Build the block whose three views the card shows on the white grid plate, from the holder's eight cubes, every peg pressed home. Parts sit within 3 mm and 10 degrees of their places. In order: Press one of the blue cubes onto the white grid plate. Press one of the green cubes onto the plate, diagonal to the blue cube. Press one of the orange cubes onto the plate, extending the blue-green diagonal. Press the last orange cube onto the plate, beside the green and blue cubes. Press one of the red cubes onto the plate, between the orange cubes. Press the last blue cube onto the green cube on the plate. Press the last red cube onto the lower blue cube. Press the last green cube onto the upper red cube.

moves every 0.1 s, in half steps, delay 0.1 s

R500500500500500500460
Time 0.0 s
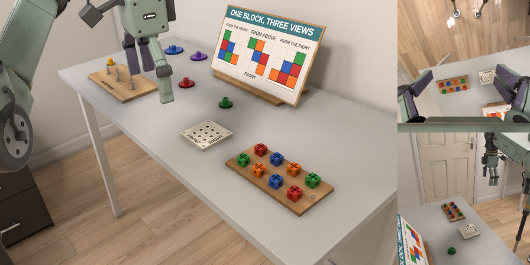C534 R475561380500600500459500591120e417529443

R512508500500500500460
R531520499500498500460
R555538497500492500460
R578554497500488500460
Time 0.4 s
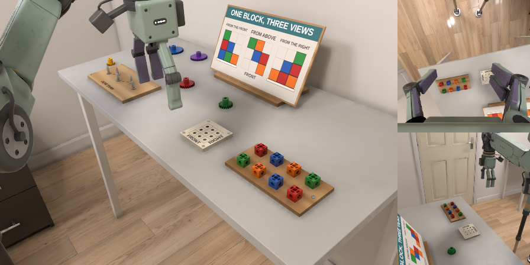C534 R480565379500600500458500591104e420529443

R594566497500484500460
R606572497501482498460e586532492
R609572496501482498460e591544490
R607574495499482497460
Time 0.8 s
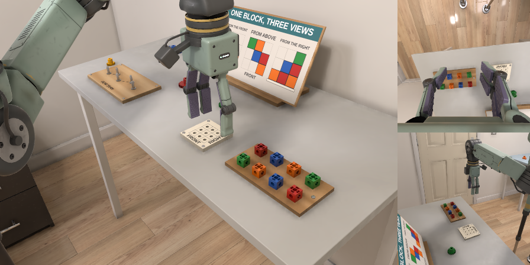C534 R501579379499600500447499585067e435533441

R602576495499482497468
R597580496500482496500
R574576496502488497500
R542568499501494498500
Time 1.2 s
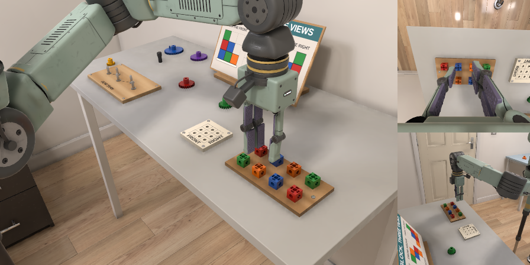C534 R523596378499600500437499577031e452540436

R517544498
R504518500
R500502500
hold
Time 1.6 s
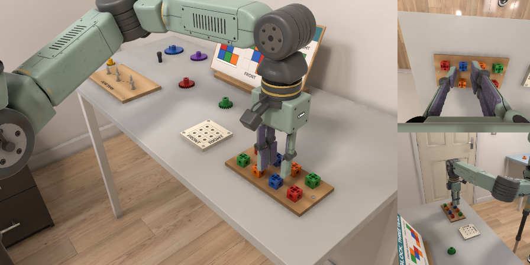C534 R526604378499600500435500576031e457545435

hold
R501514498
R501536498
R503540499
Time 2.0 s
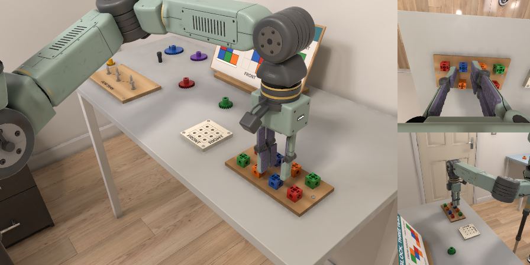C534 R526606377500600500436500576031e457545435

R503528499500500500469
R500514500
R500508500
hold
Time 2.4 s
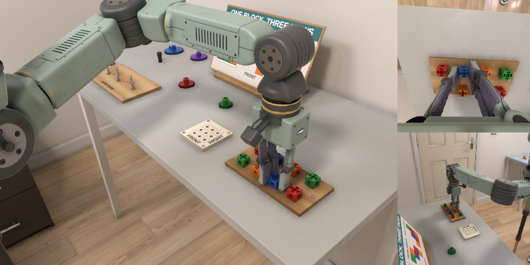C534 R527612377500600500436500577021e458548436

hold
R500490500
R498478503500498500500
R488460521501486498500
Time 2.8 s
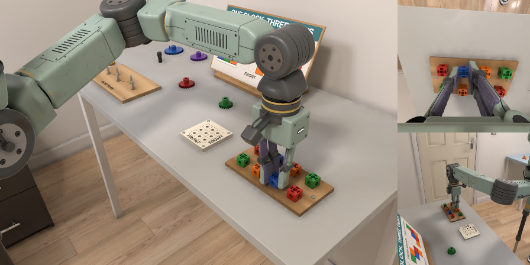C534 R527610377500600500435500576019e458548436

R474450545500470500500
R457462574498446499500
R446482598500420500500
R439494610499408502500
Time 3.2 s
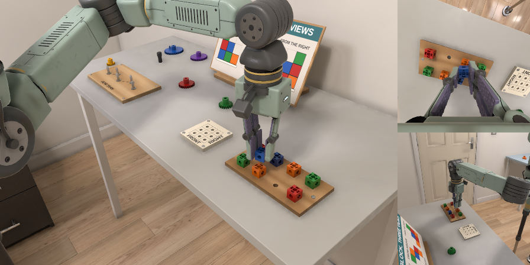C534 R519602390501600500415501552019e447543440

R437498609499408502500e396496532
R436500611502408501500e401512528
R439502610502408501500
R442504605499412502500
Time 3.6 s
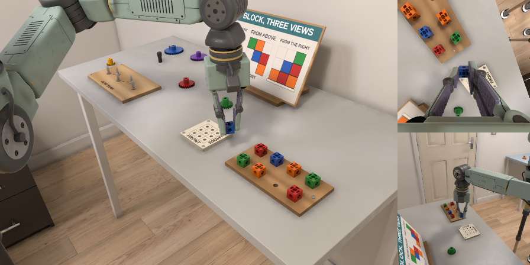C534 R505602414501600500401501484019e424542448

R445506600499422502500
R460520569502452501500
R476534542502480501500
R490530517
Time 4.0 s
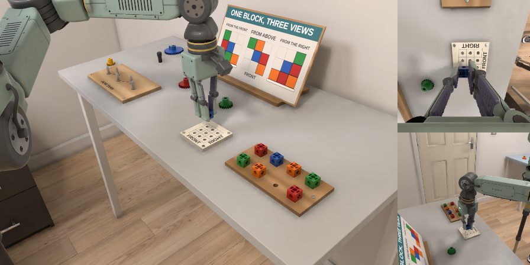C534 R495605433500600500420500440019e407542449

R499518506
hold
hold
hold
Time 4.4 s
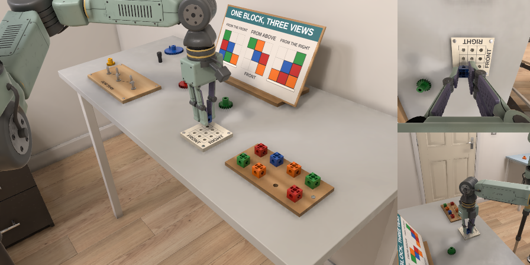C534 R494608434500600500420500440019e405544449

R501508498
R503514499
R503514499
R500512500
R500518500
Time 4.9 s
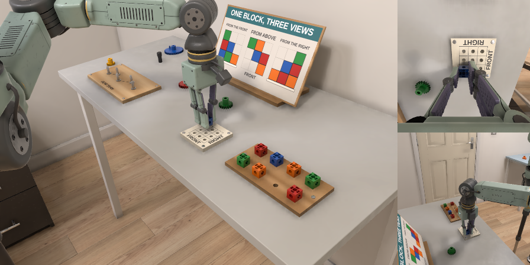C534 R495610434500600500420500440019e406545450

R500528500
R500528500
hold
hold
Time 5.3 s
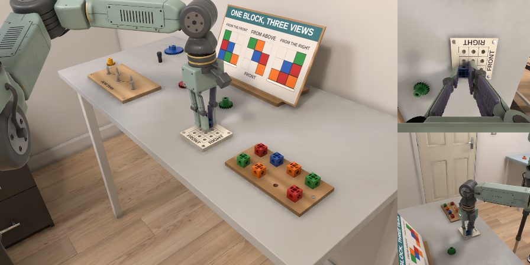C534 R495612434500600500420500440019e406546450

R500512500
R500504500500500500510
R500502500500500500507
hold
hold
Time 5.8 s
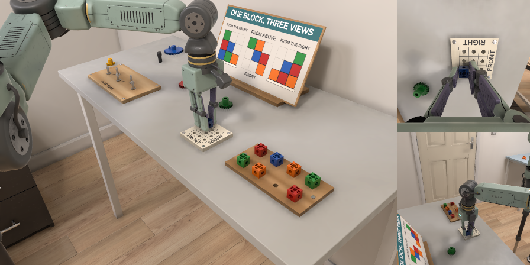C534 R495612434500600500420500440026e406546450

hold
hold
R500482500
R503464495500500500505
R513458470500498500500
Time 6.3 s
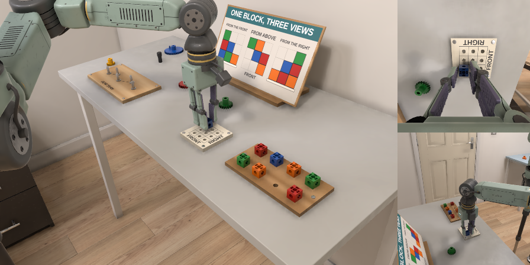C534 R495609434500600500420500440026e406545450

R527462442
R542474411500496500500e563486495
R550490390500494500500e584512498
R555498381500494500500e597510492
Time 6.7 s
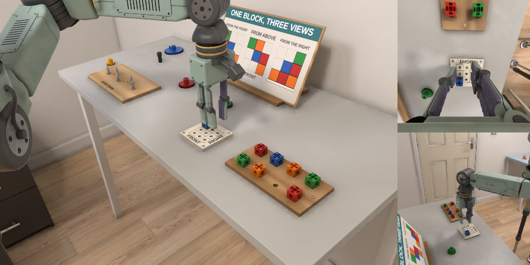C534 R502602419500600500422500438031e414540448

R549502392
R538512414500498500500
R524522447
R511516476498498499500
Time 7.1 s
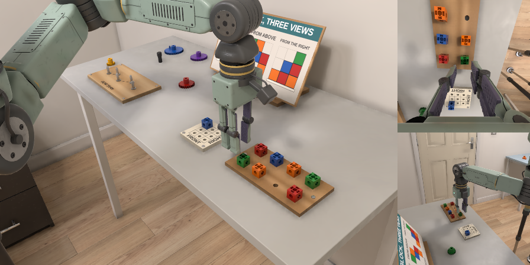C534 R511604398500600501423500436031e433541445

R504506493
hold
hold
R500500500
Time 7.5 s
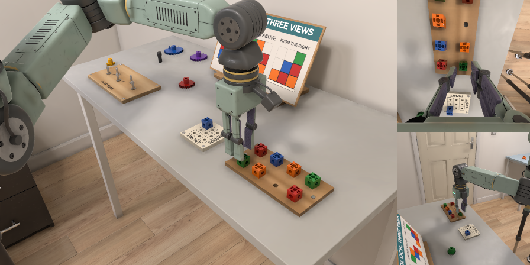C534 R512605396500600500424500435031e436541444

R500502500
R503518499
R503534499
R502532501
R500520500500500500469
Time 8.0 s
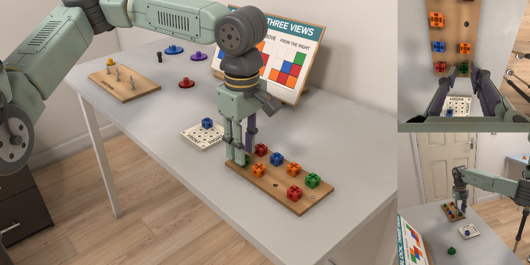C534 R513609396500600500424500435031e437543445

R500510500
R500504500
hold
hold
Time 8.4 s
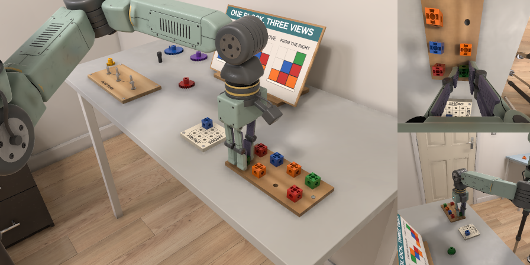C534 R513612396500600500424500435020e437544445

R500490500
R499478502500496500500
R490462517500476500500
R478452534500452500500e459476504
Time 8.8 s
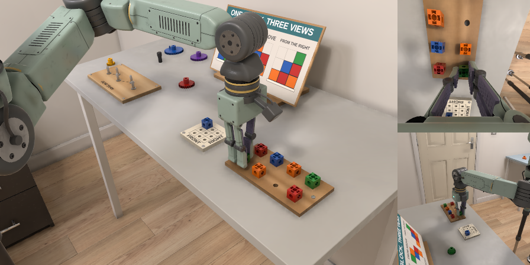C534 R513610396500600500425500434019e437543445

R469462549500426500500e448500514
R463480560500408500500e441502514
R459494567499400502500e434492510
R459498567499400502500e437508512
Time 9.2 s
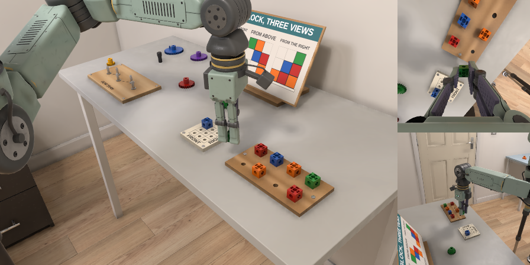C534 R506602406501600500468500405019e425541447

R459500567500400500500e438506508
R461502563502404501500e440488500
R465510556502424501500
R471518546500454500500
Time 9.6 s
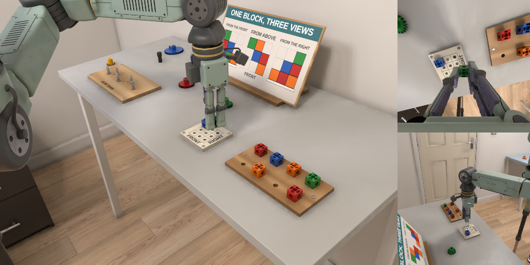C534 R497602420500600500542500409019e411541448

R485518526500480500500
R496512507
R500506500502498501500
hold
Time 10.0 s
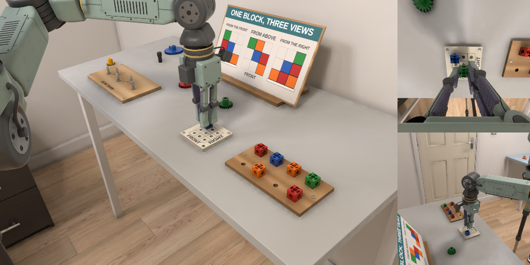C534 R494605427500600500561500420019e406541448

hold
R500510500
R502518501
R502520501
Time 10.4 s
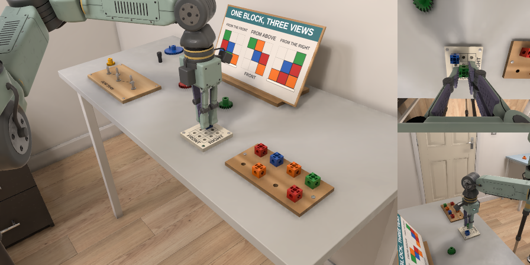C534 R494606427500600500561500421019e406541448

R500516500
R500512500
R500508500
R500506500
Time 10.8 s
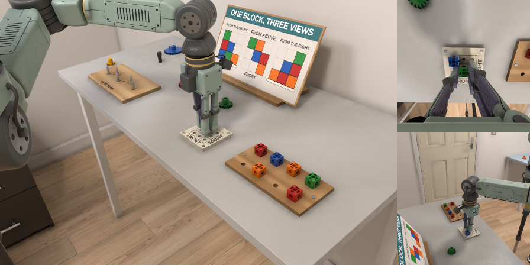C534 R494610427500600500561500421019e406543449

R500506500
R499514502
R500524500
R502526501
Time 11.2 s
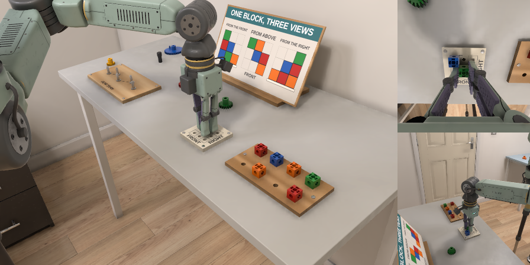C534 R494611427500600500561500421019e406543449

hold
hold
R502510501
R502504501500500500510
R502502501500500500507
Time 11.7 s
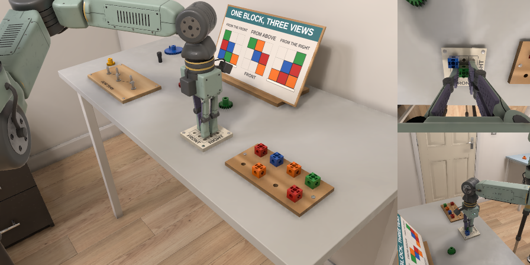C534 R494612427500600500561500421019e406544449

hold
R500498500
hold
hold
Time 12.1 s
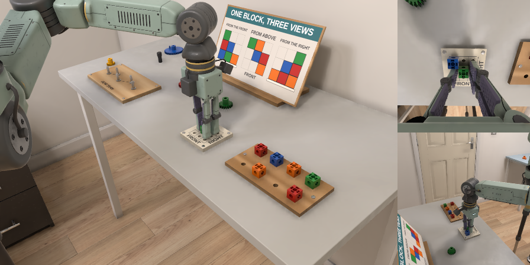C534 R494612427500600500561500421026e407544449

hold
R500482500
R502464497500500500505
R512458479
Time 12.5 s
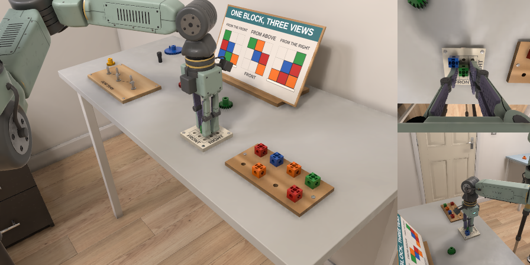C534 R494609427500600500561500421026e406543449

R528462456e537488496
R546474429e568514502
R557488410e589514498
R561498403
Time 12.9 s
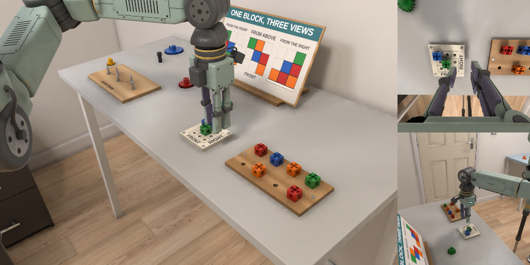C534 R501602415500600500561500421031e415542448

R563498400
R558500404
R553504413
R540514435
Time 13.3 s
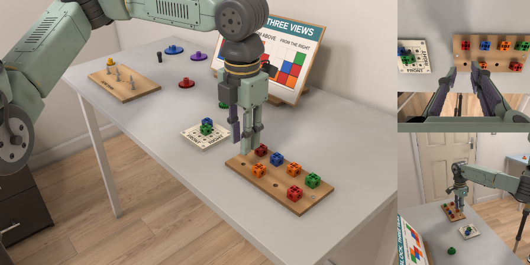C534 R514602394499600501561501421031e436539444

R526522459
R512516484
R503506495
hold
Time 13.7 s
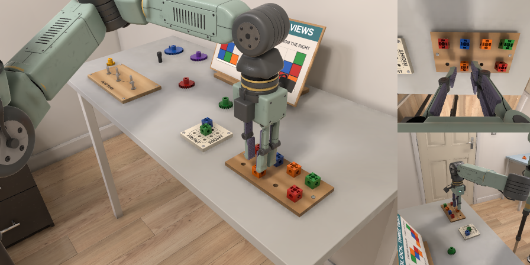C534 R519605386500600500561501421031e446540439

hold
R502516501
R504532500
R503532499
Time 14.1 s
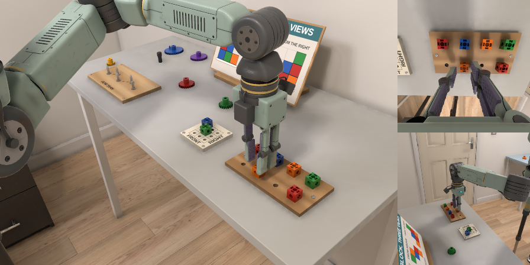C534 R519608386500600500561500421031e447541440

R500522500500500500469
R500510500
R500504500
hold
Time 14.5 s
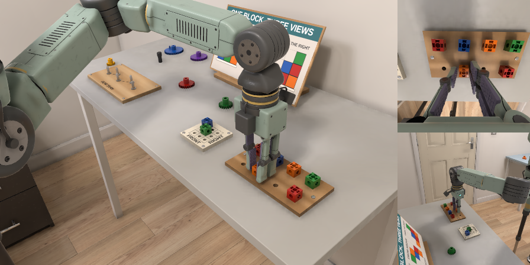C534 R520612386500600500561500421025e448543440

hold
hold
hold
hold
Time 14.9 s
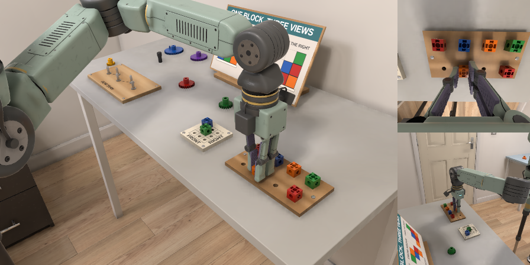C534 R519612386500600500561500421019e447543440

R500490500
R499478502
R489462515
R476454530
